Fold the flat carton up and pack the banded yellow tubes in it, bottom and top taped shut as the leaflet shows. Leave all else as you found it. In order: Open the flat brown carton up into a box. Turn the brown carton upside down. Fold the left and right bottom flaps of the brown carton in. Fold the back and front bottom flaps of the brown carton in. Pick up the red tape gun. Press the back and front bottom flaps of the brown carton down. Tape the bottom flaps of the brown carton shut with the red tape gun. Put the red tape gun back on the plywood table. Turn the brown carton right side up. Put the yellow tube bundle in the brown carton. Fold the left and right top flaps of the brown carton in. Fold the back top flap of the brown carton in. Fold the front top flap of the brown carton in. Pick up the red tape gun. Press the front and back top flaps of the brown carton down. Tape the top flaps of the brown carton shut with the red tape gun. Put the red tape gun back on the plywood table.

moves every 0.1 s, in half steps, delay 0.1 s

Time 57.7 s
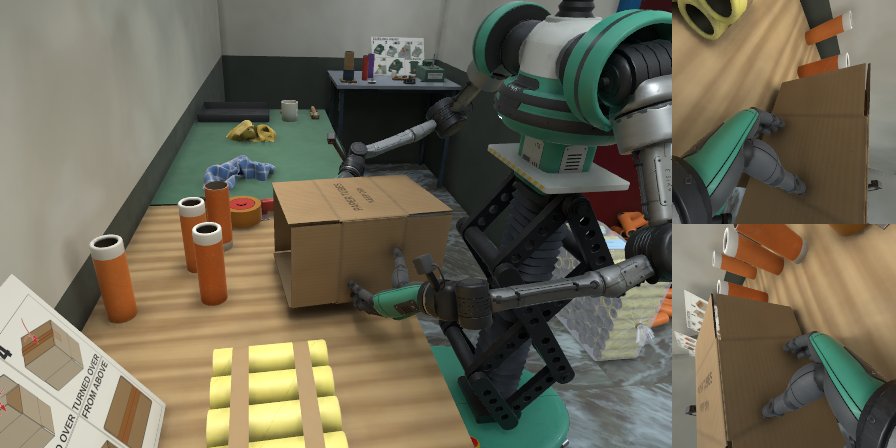C528 R506619497522501403426566484095t515493624i521601626m502605625r488601622l472601604e586586591 L522620430476501597573435518093t514507624i521399626m504399626r487398622l472400605e635589402

R502446506503500470500t500501500i500499500m502498501l500501499 L494450522509506472500
R500446506503500468500t500509502i500495501m502496501l499500500 L492450522511506468500
R502444506505500466500t500516503i500492502m502494502 L492448522511506468500
R502444506505500468500t500516502m501492501 L494450522511506468500t501499500
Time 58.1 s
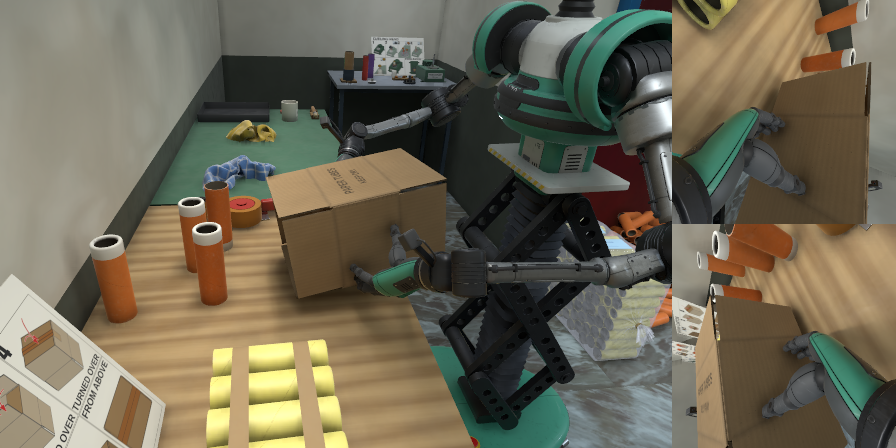C528 R506609500520501402440579489094t515494625i521599626m503606624r488601622l472601604e582579598 L521610432478501597560421514093t514508624i521399626m504399626r487398622l472400605e632583394

R502452504503500474500t500511501 L494458518509506474500
R504466500502500480500t500508501i500498500 L496468516508504482500m500503500
R504480496t501502500i500500499l501500500 L496480512504504492500
Rt501497500i500503499m500496501 Lt500497501
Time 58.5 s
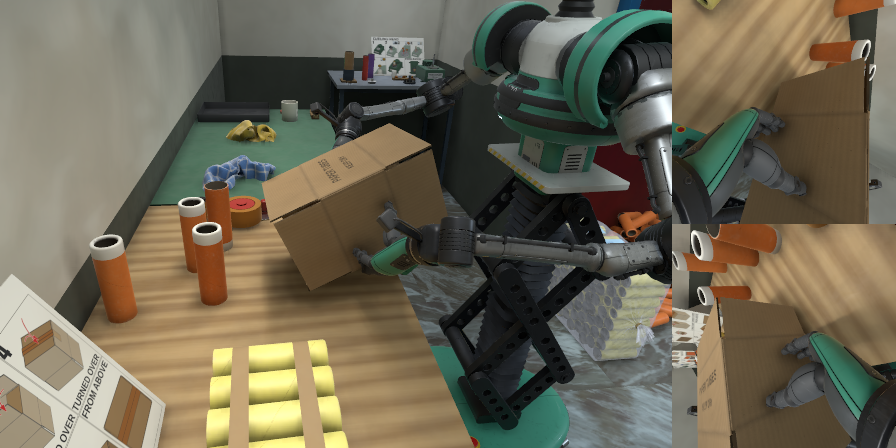C528 R506600502519502402457590493076t514507627i521592628m504604624r488601622l471601604e578573601 L520602435479500598543410509094t515509624i521399626m504400626r487398622l472400605e627579389

Rt501494499i500505499 L498498508502502500500
Rt501493499i500505499 Lt500496501m500502500
Rt501493499m501497501 Li500499499
R504494494498500498500t500494499i500503500 Lm500501501
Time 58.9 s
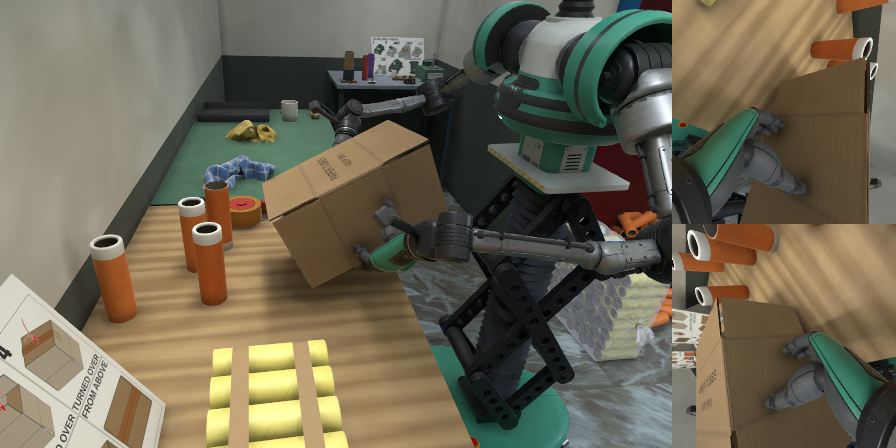C528 R506599502519502402458591494083t515503626i521596626m503604624r488601622l472601604e577573601 L520601435480499598542409508094t515508624i521399626m504400625r487398622l472400605e626579389

R504494494498500492500t500495499i500502500 L498498510504502494500
R502494496500500484500t500496499i500501500m501497501 L498498512506502486500t500497501
R500492498501500474500t500499500i500499500 L494494516507504476500
R500486502505502468500 L492494520509504468500i500501501
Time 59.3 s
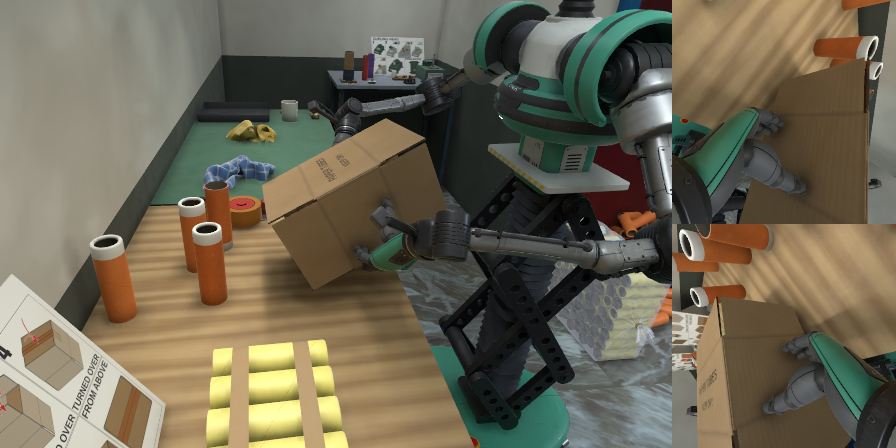C528 R506599503519502402463593495091t515497625i521599626m504605624r488601622l472601604e576572601 L520601436480499598537407507093t515507624i521398625m504399625r487398622l472400605e625578388

R500486504505502464500 L490492520511504464500
R498488504505502462500t500504500i500498500m500494501 L492492520511504462500m499502501
R498488502505502462500t500509501i500496500m500493501 L492492520511504462500
R498486502505502462500i500496501m500492502 L490492520511504464500
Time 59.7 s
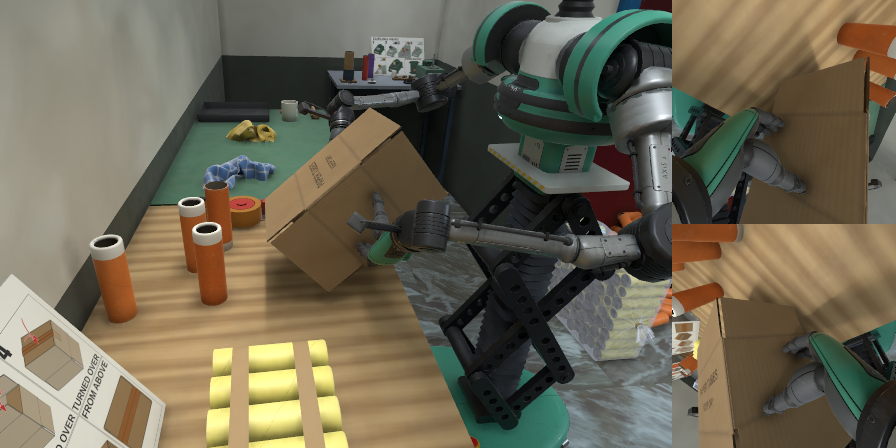C528 R505598505517504402488599502090t515497625i521598626m504606624r488601622l472601604e572570600 L519600438481498598512401501093t515507625i521399626m504399625r487398622l472400605e616577387

R496486504505502462500t500505501i500499501m500493502 L488494520511506464500
R496488504505502462500t501500500i500502500 L488494520511506464500t500499500
R498494504505504462500t501496499i500503499m500494501 L490498522511504464500t499499500
R496498506505504462500 L491504524511504464500i500500499m500502500
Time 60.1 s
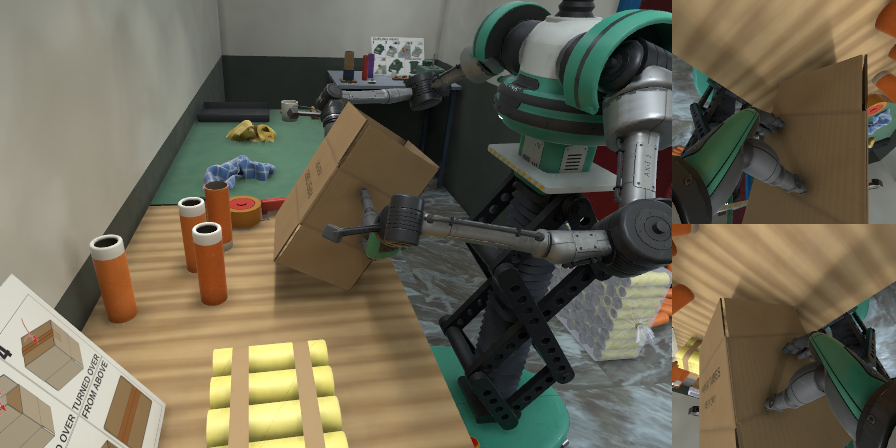C528 R504596508517505402515599508083t515502626i521596627m504606624r488601622l472601604e567568597 L517599440483497599485401494093t516507625i521399626m503399626r487398622l472400605e607576389

R496506506503504462500t500496499i500502499m501495501 L491510524511504464500
R494510508503504462500t500496500i500502500 L489510524509504462500
R494514508503504462500 L489514526509504462500
R494514508503506464500t500498500m500496501 L489514524509504464500
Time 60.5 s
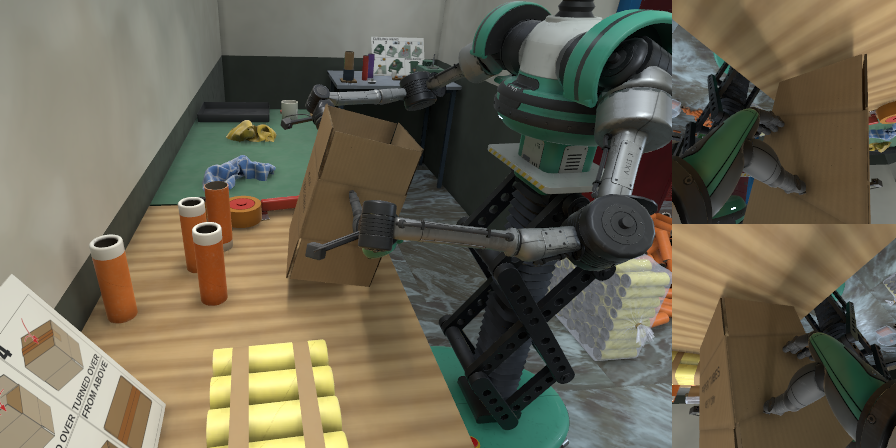C528 R503597511516506401542590512090t515497625i521599626m504605624r488601622l472601604e562567593 L515601444484496599459410490093t515507624i521399625m504400625r487398622l472400605e597576393

R498516506503506468500t500501500i500499500m500495501 L488518522509504470500i500501501m501501501
R496518504501504476500t500506501i500497501m500494502 L492518520507502476500
R498520498500502486500t500511502i500494501m500492502 L494522516506502486500
R500522494 L496524512m500500501
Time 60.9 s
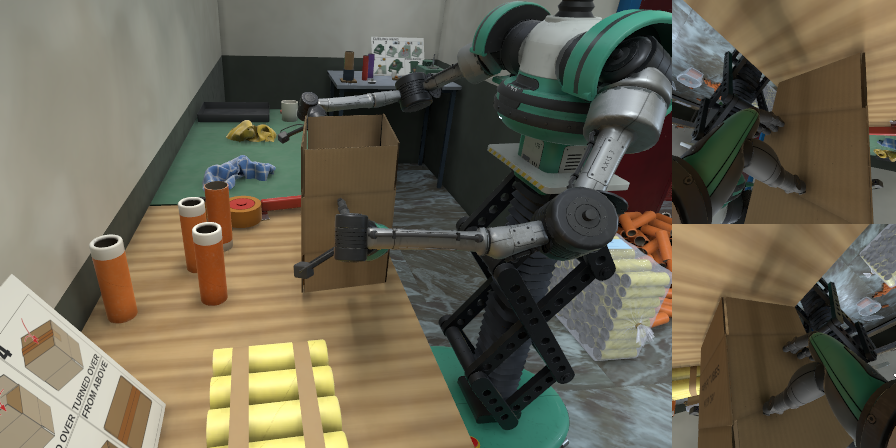C528 R502601514515507401561578515090t515497625i521599626m504606624r488601622l472601604e558568588 L513605446486495599439422487092t515507624i521399625m504400625r487398622l472400605e589576399

R500520490i500497500 L498522510
R500516490t500506500 L500516510t499499500
Rm500493501
R500502492t500500499 Lm499499500
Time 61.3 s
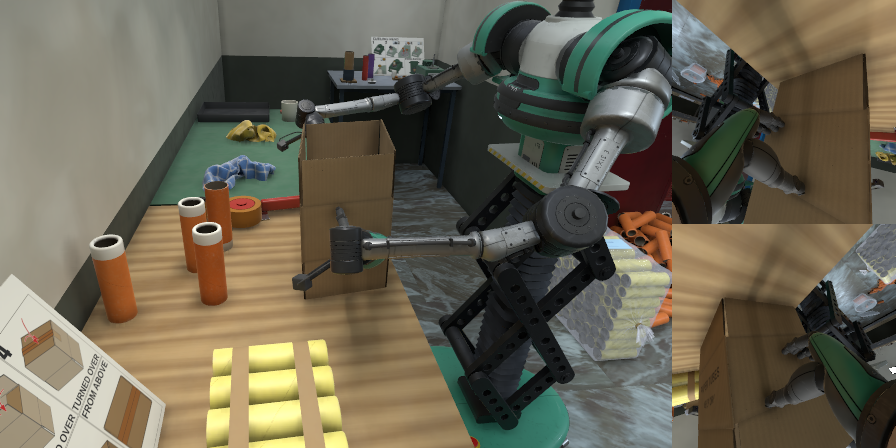C528 R502606514516507401563576515078t515506627i521593627m503604625r488601622l472601604e558569586 L513609447486495599437424487093t513508624i521399626m505400626r487398622l472400605e587577401

Rt500496500i500502500m501496501 Lt502499501
Rt500493499i500504499 Li501500500m499498500
Rt500492499i500504499m501498501 L498500510t503498501
R500500492t500493499i500503499 L498502508
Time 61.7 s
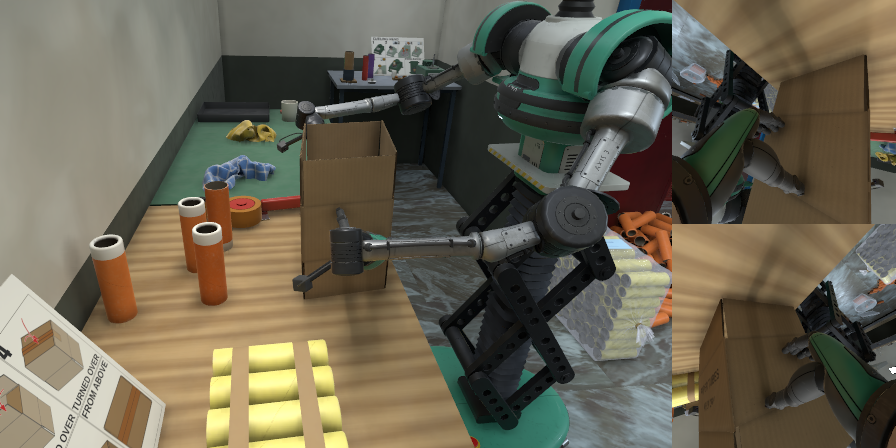C528 R502606514516507401563576515081t515503627i521595627m503603624r488601622l472601604e558569586 L513610447486495599437424487093t513508624i521400626m505400625r487398622l472400605e587577401

R500502496t500495499i500502500 L500504506m498498500
R498504506t500497499i500502500 L502502496t503499500i499500500
R498502516t500496499i500502500 L502502486502500502500
R499500524496502508500 L501500476500500508500t502500500
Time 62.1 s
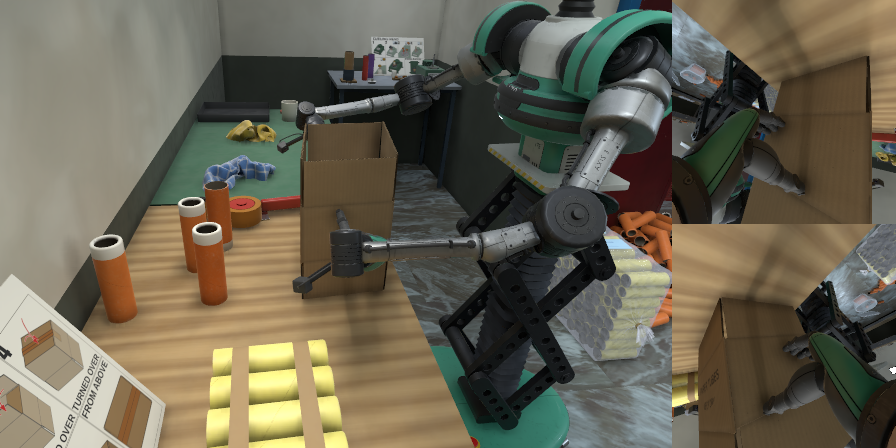C528 R502607515515506401563576515089t515497625i521599626m504602625r488601622l472601604e558569586 L513610446486494599437424487093t515507625i522400626m503398625r487398622l472400605e587577401

R499498524498502510500 L502496478498500510500t499501500m501501500
L502496488t499501500
R500498504500500502500
hold
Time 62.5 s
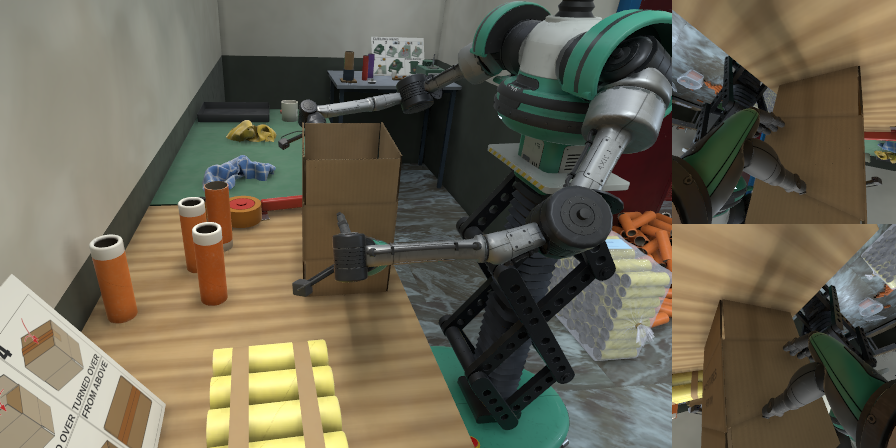C528 R501607519514506401560579513093t515493624i521601626m504601625r488601622l472601604e560569589 L513610443486494599441421487093t516507625i521399626m504399625r487398622l472400605e588576399

hold
R500498506498500514500 L500496494496500514500
R502496512495500530500 L500492488495500530500
R504494518495498536500 L502490484493500536500
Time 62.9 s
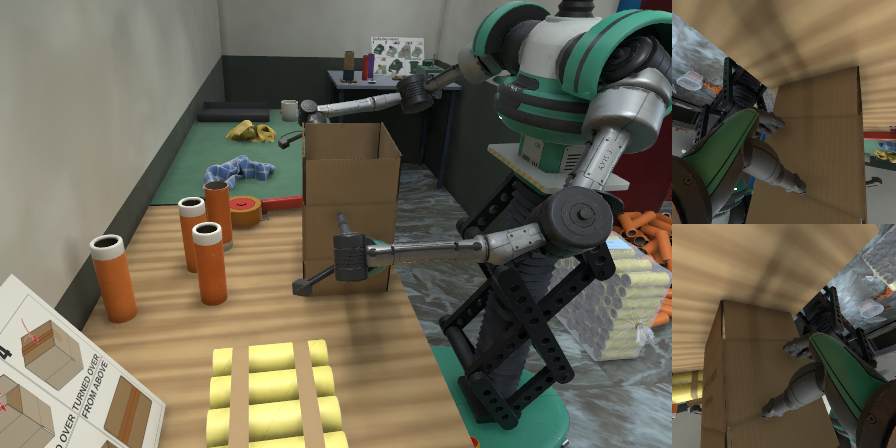C528 R501607519514506401557581513093t515493624i521601626m504601625r488601622l472601604e560569590 L513610442486495599443419488093t516507625i521399626m504399625r487398622l472400605e589576399

R504494518495498540500 L502488484493500538500
R504492516491500552500 L500486484491500550500
R506492514487500564500 L498482486489500564500
R506490514486500570500 L498478488488500572500
